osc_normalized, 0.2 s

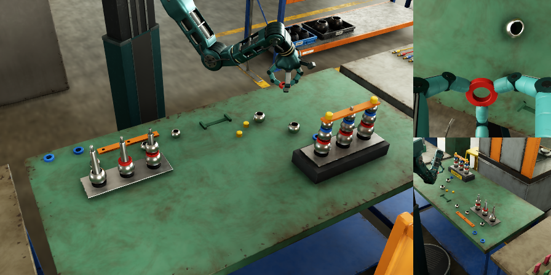R 542 135 947, 0 -2 -100, -45 -89 1, 36, tips 0 -27 136, 23 13 135, -23 13 135. Base. Camera 1148 -1167 1806, -47 63 -62, 80 60 0

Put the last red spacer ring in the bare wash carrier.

[0.102, -0.269, 0.076, 0.008, 0.001, -0.157, 0.71, 0.000, 0.000, 0.000, 0.000, 0.000, 0.000, 0.000, 0.000, -0.006, 0.000, 0.000, 0.000]
